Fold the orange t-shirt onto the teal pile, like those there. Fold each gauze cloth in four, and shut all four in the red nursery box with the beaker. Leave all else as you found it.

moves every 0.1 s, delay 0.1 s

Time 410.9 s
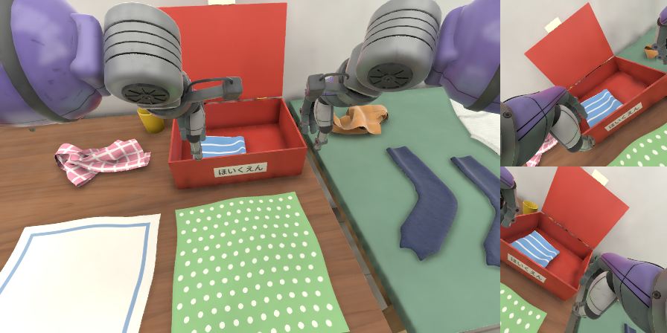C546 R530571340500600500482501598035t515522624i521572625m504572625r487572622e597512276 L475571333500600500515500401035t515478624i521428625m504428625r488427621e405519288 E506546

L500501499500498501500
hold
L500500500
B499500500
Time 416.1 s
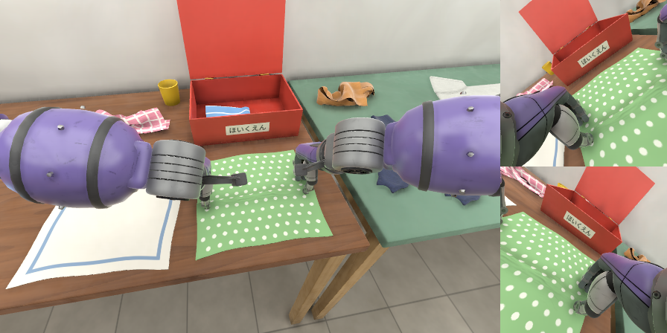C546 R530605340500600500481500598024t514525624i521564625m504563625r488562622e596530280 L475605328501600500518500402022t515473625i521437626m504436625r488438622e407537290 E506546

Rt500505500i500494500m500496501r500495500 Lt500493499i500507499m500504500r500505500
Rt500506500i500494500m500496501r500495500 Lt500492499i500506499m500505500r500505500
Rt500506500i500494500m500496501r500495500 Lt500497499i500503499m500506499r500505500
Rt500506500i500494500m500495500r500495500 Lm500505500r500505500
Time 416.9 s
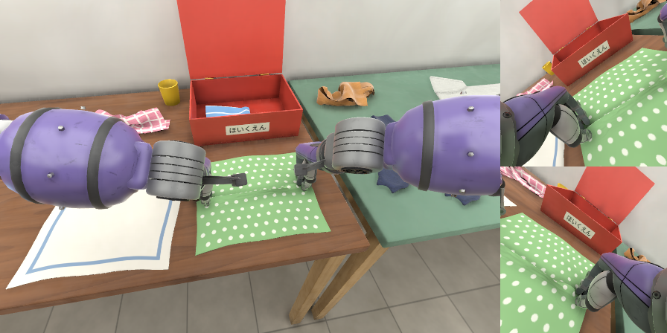C546 R530605340500600500481500598003t515533625i521551626m504552625r487549622e596530280 L475605328501600501518501402006t514467624i521443625m504448625r488450622e407537290 E506546

Rm500495499 Lm500504500
Rt501509497i500496498m500497498 Lt501498500i500501500m500499500r500498500
Rt501515495i499494498m501495498 Lt501492498i500504499m500500499r500498500
Rt502518494i499492497m501494498 Lt501487497i499507498m500501499
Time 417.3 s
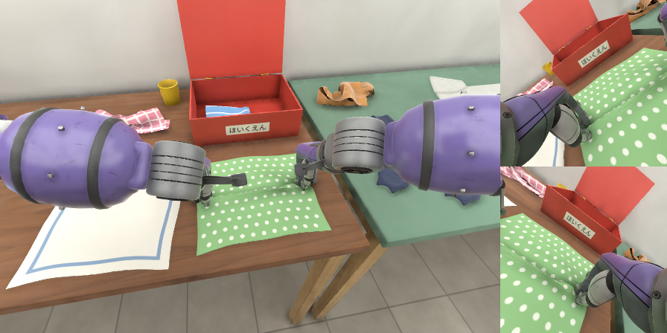C546 R530604339500600500481500598000t515536626i521547624m504549626r488547622e596530280 L475605329501600501518501402005t515467624i521443625m504451625r488453622e407537290 E506546

Lm500503499
Lt501489497i499505498
Rm500495497 Li500505499m500504499r500501500
Li500505498
Lt500490496r500502500
Rt502517494 Li500505498m501504498
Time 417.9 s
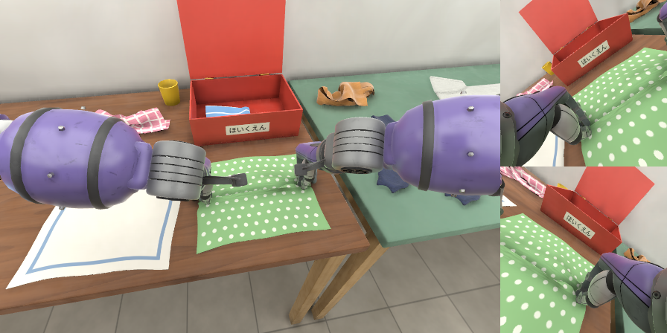C546 R530605340500600500481500598000t514538625i521545624m504549626r488547622e596530280 L475605328501600501518500402000t516461623i521448624m504451625r488452622e407537290 E506546

Lt500490497
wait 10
R501503500 L500502500
R501502500 L500501500
R501500500 L500499500
R501497500 L499496500m500504499
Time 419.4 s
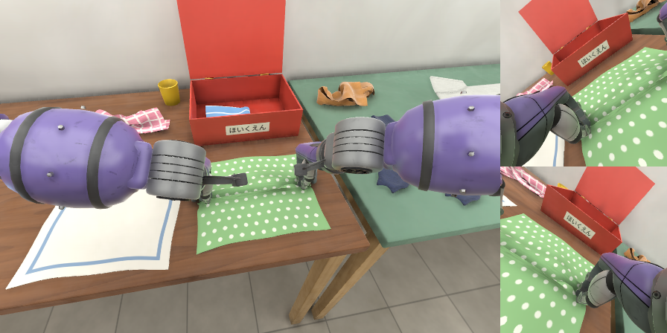C546 R530604339500600500481500598000t514538625i521545624m504549626r488547622e596529280 L475605328500600500518500402000t516459623i521448624m505451625r488453622e407537290 E506546

R501494500 L499493501
R500491500 L500491500
R500490500 L500490500t501494498i499505499
R500490500 L500490500e501491501
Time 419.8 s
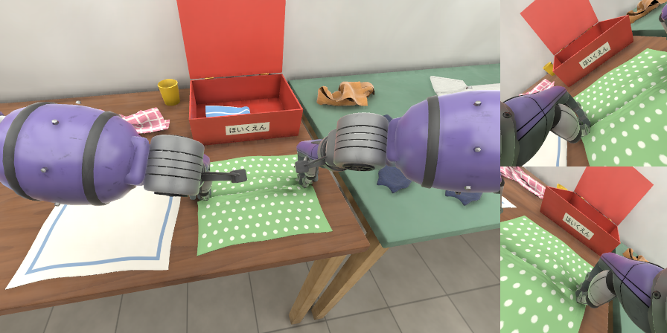C546 R530602339500600500482500598000t514538625i521545624m503549626r488547622e596528279 L475602328500600500518500402000t516457622i521448624m504453625r488453622e407535290 E506546

R500488500 L500488500t501493498i499506498m500503499
R501486500 L500486500m500500499r500496500
R501485500 L500485500t501492497
R500488500 L500488500i500506498
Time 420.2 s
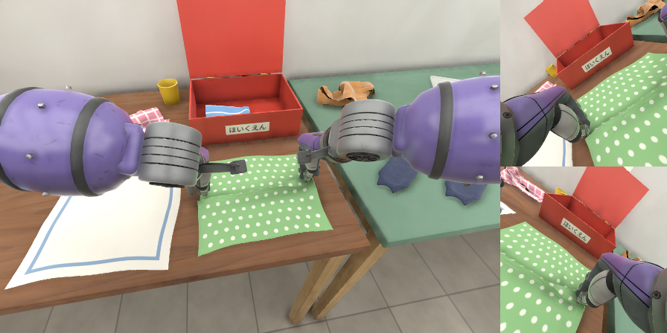C546 R530598339500600500481500598000t514538625i521545624m503549626r488547622e597525278 L475598328500600500518500402000t515458623i520448625m504454625r488453622e406532290 E506546

Lt500498499i500503499m500499500
L500499500t500501501i500501500m500499501
Lt500502500m500499500
R500500500 Lt500501500
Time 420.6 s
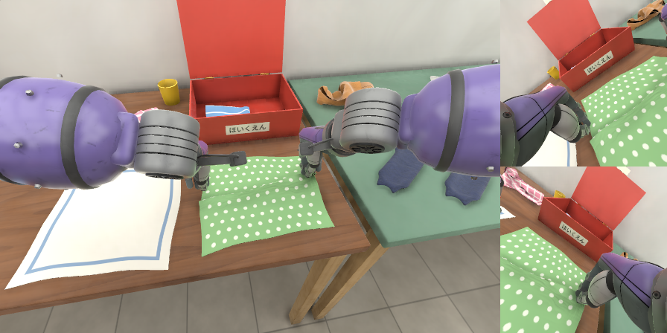C546 R530594339500600500482500598000t514538625i521545624m503549626r488547622e598524278 L475594328500600500518500402000t515458623i521448625m504452624r488449622e406530290 E506546

hold
Lt500499500
Lt500500501i500500499m500498500r500499500
L501501500t500507501i500492500m499490501r499491501
L502502500t500517501i500485501m500479501r500482501
L503503500t500521501i500480501m500477501r500478500
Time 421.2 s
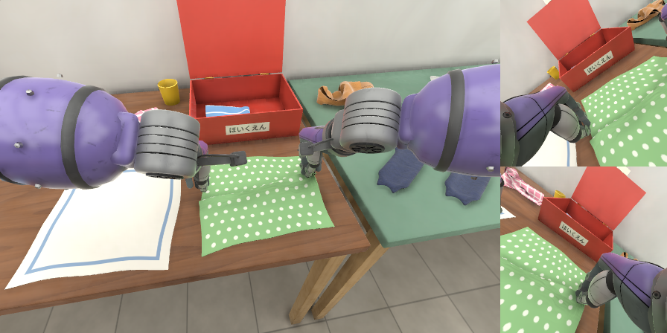C546 R530594339500600500482500598000t514538625i521545624m503549626r488547622e598524278 L475594328500600500518500402000t515461624i521446625m504448625r487447622e406531290 E506546

L504503500t500516500i500484500m500483500r501486499
L504504500r500491499
L504504500
L503504500
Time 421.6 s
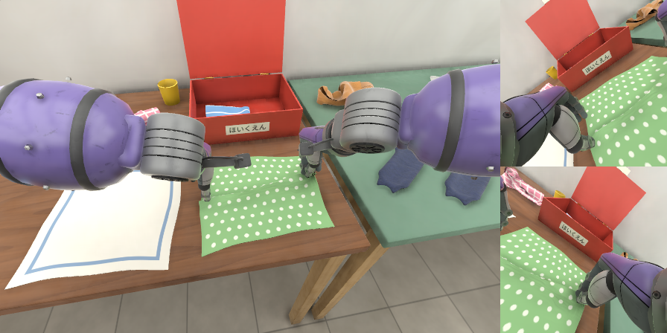C546 R530594339500600500482500598000t514538625i521545624m503549626r488547622e598524278 L476595328500600500518500402038t515480625i521427625m504426625r488428622e407531291 E506546

L503504501r500499500
L502505501
L502505500
L502504500
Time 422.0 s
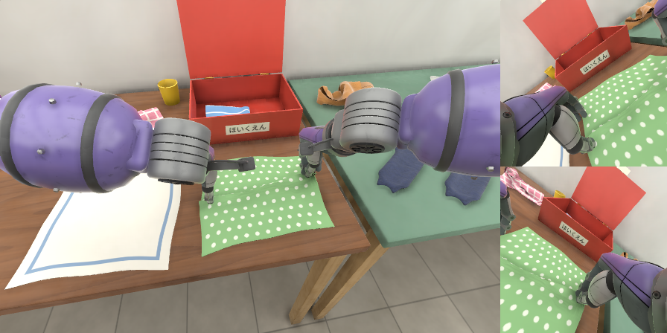C546 R530594339500600500482500598000t514538625i521545624m503549626r488547622e598524278 L477597328500600500518500402041t515481624i521425625m504425625r487425622e409533292 E506546

L501505500
L500505500
L500506499
L500506500
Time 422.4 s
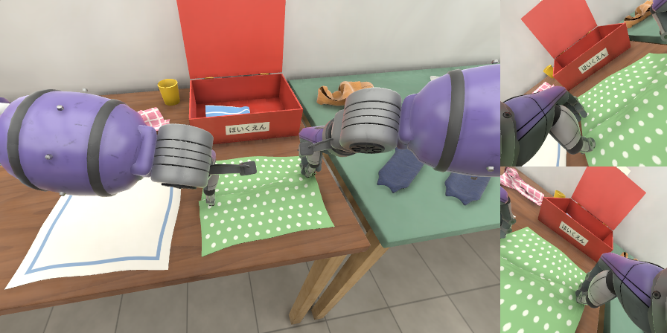C546 R530594339500600500482500598000t514538625i521545624m503549626r488547622e598524278 L478599328500600500518500402041t515482624i521425625m504425625r487424622e409534292 E506546

L500506500
L500506500
L500506500
L500505500
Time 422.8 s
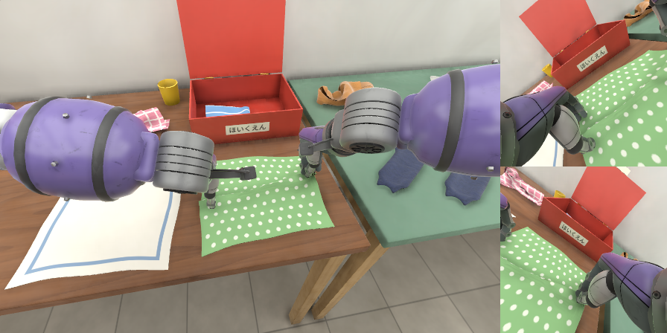C546 R530594339500600500482500598000t514538625i521545624m503549626r488547622e598524278 L478601328500600500518500402041t515482624i521425625m504425625r487424622e410535292 E506546

L500505500
L500505500
L500504500
L500504500
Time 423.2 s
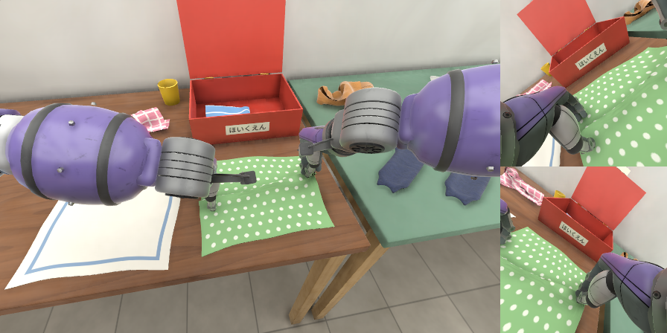C546 R530594339500600500482500598000t514538625i521545624m503549626r488547622e598524278 L478604328500600500518500402041t515482624i521425625m504425625r487424622e410537292 E506546

L500504500
hold
L500504500
Li501499500
Lm501499501
hold
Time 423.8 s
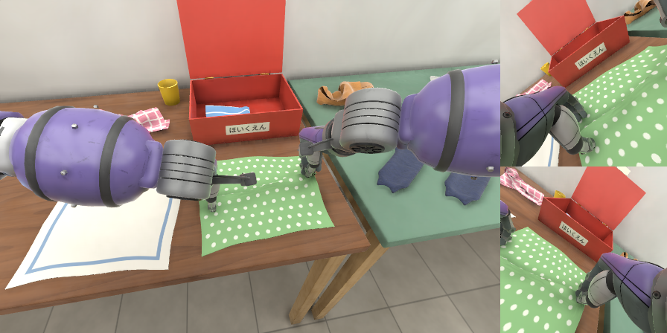C546 R530594339500600500482500598000t514538625i521545624m503549626r488547622e598524278 L478605328500600500519500402041t515482624i521426625m504425625r487424622e410537292 E506546

Lm501498501
Lt500505500i500493500m500493501r500495500
Lt500512500i500486500m500485501r500489500
Lt501514500i500484500m500483501
Lt501513500i499487500m500484500
Lt501509500i499498500m500488500
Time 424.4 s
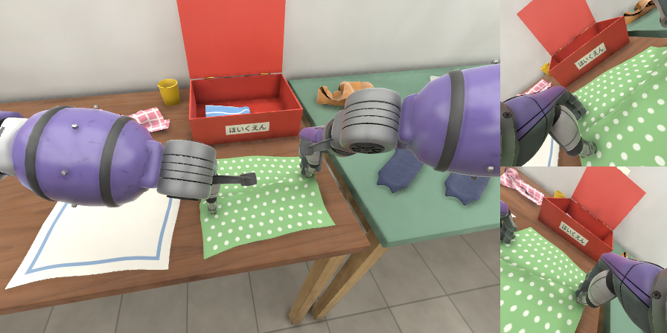C546 R530594339500600500482500598000t514538625i521545624m503549626r488547622e598524278 L478605328500600501518501402055t515488624i521416625m504419625r487417622e410537292 E506546

Li500504500r500499500
Lt500498500i500502500m500498501r500502500
Lt500490500i500503501m500504501
Lt500485500i500504501m500506501
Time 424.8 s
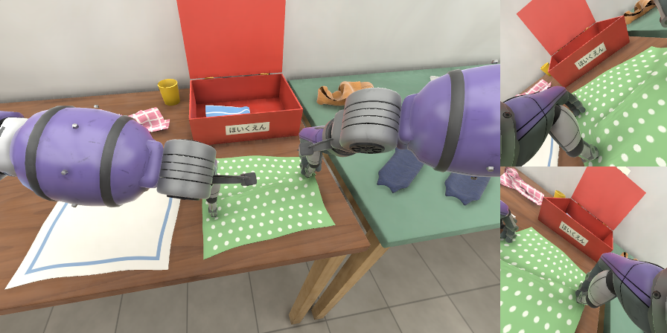C546 R530594339500600500482500598000t514538625i521545624m503549626r488547622e598524278 L478605329500600500518500402069t515495624i521411625m504410624r487414622e410537292 E506546

Lt501485499i500506500m500507500
Lr500502500
Lt501495500i500504500m500505500r500504500
Lt500499500i500503500m500505500r500506500
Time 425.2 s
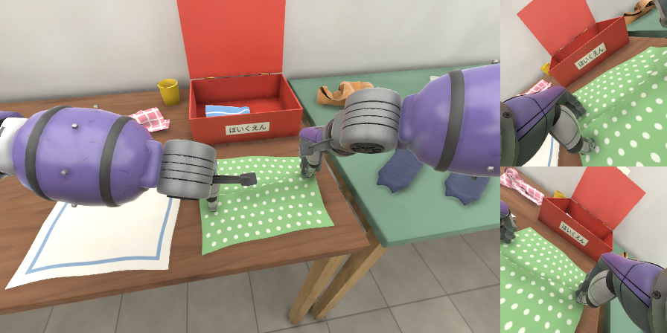C546 R530594339500600500482500598000t514538625i521545624m503549626r488547622e598524278 L478605329500600501518501402050t515481624i521415626m504415625r487416622e410537292 E506546

Lt500501500r500505500
Lr500504500
Li500502500m500502501r500503500
Lt500498500i500504500m500503500
Lt500493500i500506500m500504500
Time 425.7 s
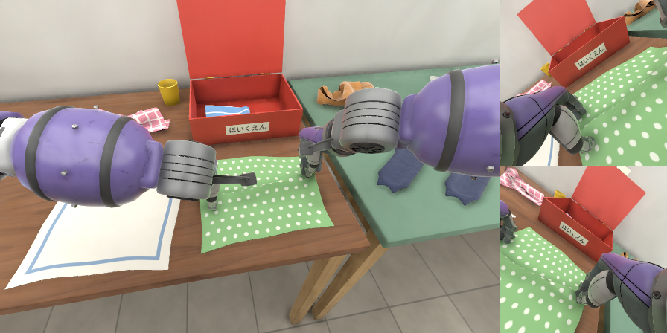C546 R530594339500600500482500598000t514538625i521545624m503549626r488547622e598524278 L478605329500600501518501402046t516480624i521417625m504420625r488423622e410537292 E506546

Lt500490499i500508500m500505500r500501500
Lt500490499i500508500m500504500r500502500
Lt501492498i500508499m500505500r500504500
Lt500494499i500508499m500505500r500505500
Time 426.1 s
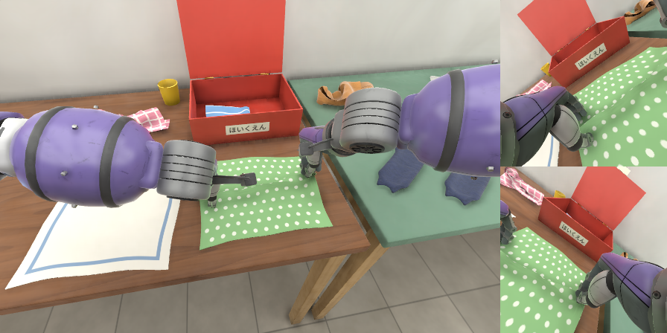C546 R530594339500600500482500598000t514538625i521545624m503549626r488547622e598524278 L478604329500600501518501402033t516472623i521422626m504424625r488424622e410537292 E506546

Lt500495499i500507499m500505500r500505500
Lt500496500i500505500m500504500r500504500
Lt500496500i500505500m500504500r500504500
hold
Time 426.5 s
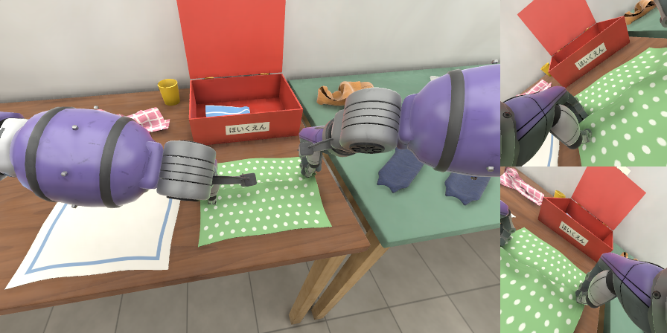C546 R530594339500600500482500598000t514538625i521545624m503549626r488547622e598524278 L478605329500600501518501402020t516465622i521429625m505430624r488430622e410537292 E506546

Lt500496499i500505499m500504500r500503500
Lt500496499i500505499r500503500
Lm500503500r500503500
Lt500497500i500503500r500503500
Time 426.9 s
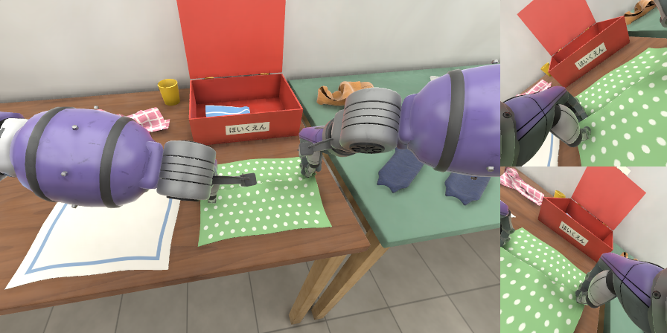C546 R530594339500600500482500598000t514538625i521545624m503549626r488547622e598524278 L478605329500600501518501402012t516461621i521434624m505435624r488434622e410537292 E506546

Lm500502500
Lt500498500i500503500r500502500
Lt500498499m500502500r500502500
Lt500497499i500503499m500502500r500502500
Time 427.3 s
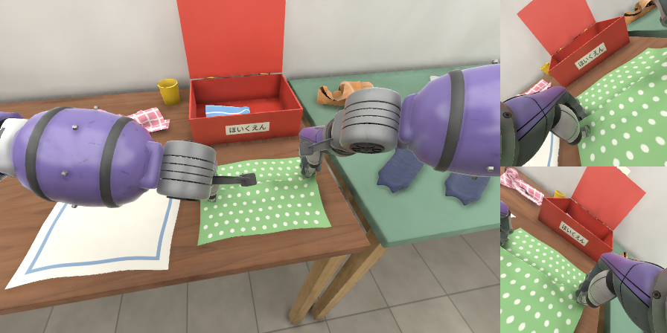C546 R530594339500600500482500598000t514538625i521545624m503549626r488547622e598524278 L478605329500600501518501402007t516459622i521436624m505437624r488437622e410537292 E506546

Lr500502500
Li500503500
Lm500501500
Lm500502500
Lt500498499r500501500
Lt500497499i500502499
hold
Lr500501500
Li500502500
hold
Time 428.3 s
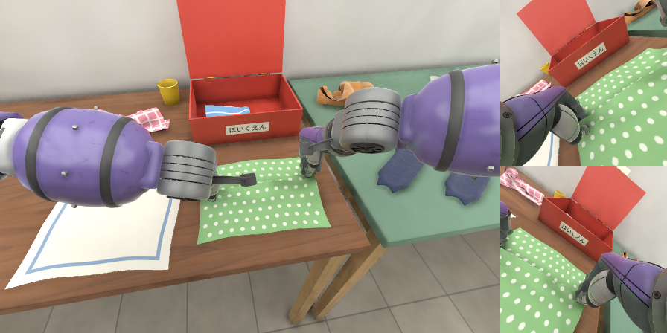C546 R530594339500600500482500598000t514538625i521545624m503549626r488547622e598524278 L478605329500600501518501402003t516457621i521439624m505439624r488441622e410537292 E506546

hold
Lm500502500
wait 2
L500502499
L500501499
hold
L499500500
Le501495501
L500499500r500501500
L501498500t500497500i500502500
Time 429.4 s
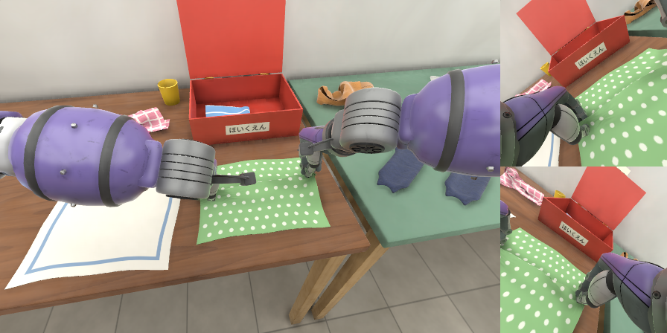C546 R530594339500600500482500598000t514538625i521545624m503549626r488547622e598524278 L478605328500600500519500402002t516457621i521440624m505440624r488441622e410536292 E506546

L500498500
L500498500m500501500
L500498500t500496499i500503499m500502500r500501500
L500498500m500503500
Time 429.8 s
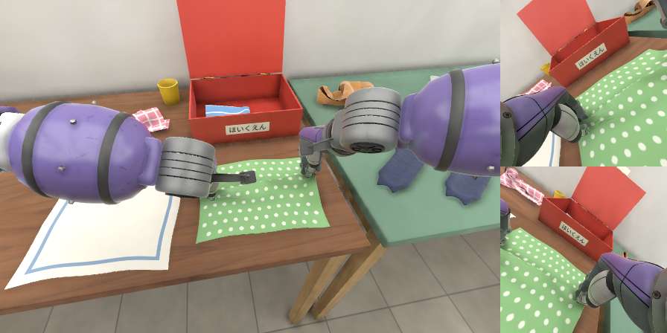C546 R530594339500600500482500598000t514538625i521545624m503549626r488547622e598524278 L478604328500600500518500402000t516455621i521440624m505441624r488442622e410535292 E506546

L500497500i500504499r500502500
L500496500
L500495500t500496499m500502499
L499495500i499504499r500501500
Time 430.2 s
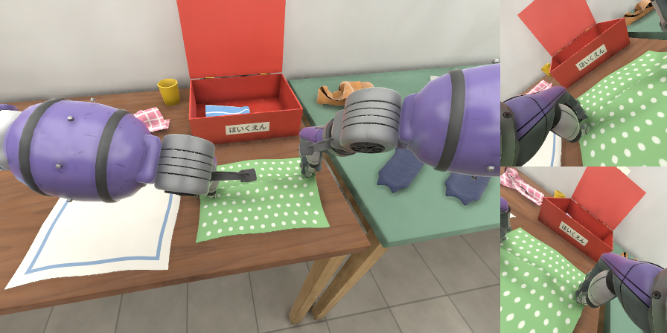C546 R530594339500600500482500598000t514538625i521545624m503549626r488547622e598524278 L478602328500600500518500402000t516455622i521440625m505442625r488444622e410535292 E506546

L499494500t500495498m500503499
L499493501i499505498
L500492501
L500493500
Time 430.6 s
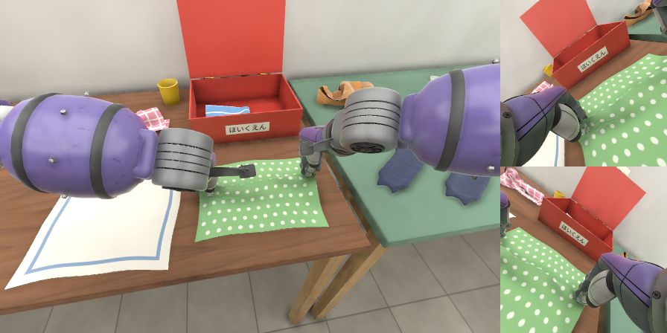C546 R530594339500600500482500598000t514538625i521545624m503549626r488547622e598524278 L478600328500600500518500402000t516455622i520440625m505443624r488444622e409534292 E506546

L500495500i500505499
L500496500
hold
hold
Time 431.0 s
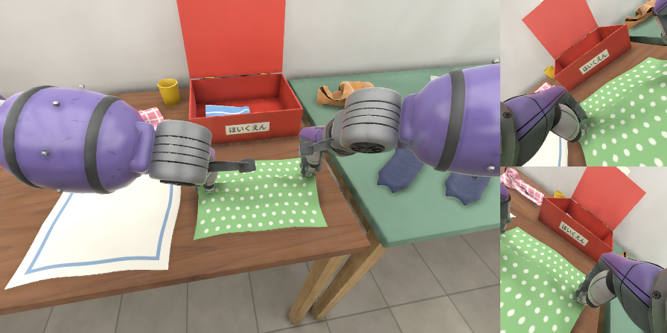C546 R530594339500600500482500598000t514538625i521545624m503549626r488547622e598524278 L478598329500600500518500402000t516455622i520440625m505443624r488445622e409533292 E506546

Lt501494498r500501500
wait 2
L500498500
R500499500 L500496500
R500497499 L500493500
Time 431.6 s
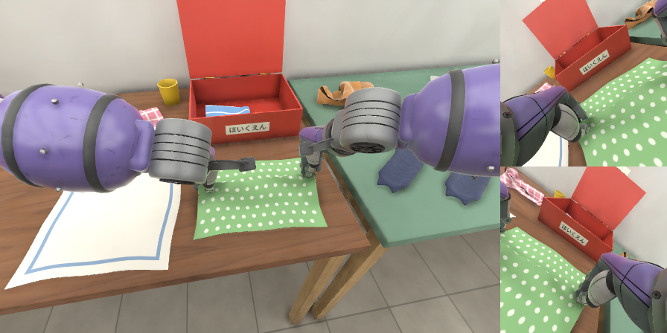C546 R530594339500600500482500598000t514538625i521545624m503549626r488547622e598524278 L478597328500600500518500402000t516456622i521441625m505443624r488445622e409532292 E506546

R500496499 L500491500
R500494500 L500489500
R500493500 L500489499
R500492499 L500489499
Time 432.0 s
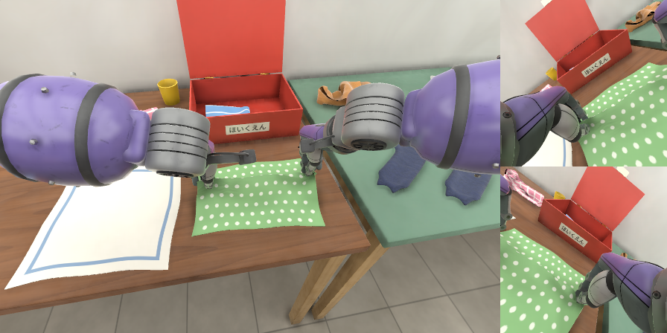C546 R530592339500600500481500598000t514538625i521545624m503549626r488547622e598523278 L478593328500600500518500402000t516456622i521441625m505443624r488445622e409531291 E506546

R500492499 L500488500
R500491500 L500486500
R500488500 L500485500e501489500
R500485499 L500484499
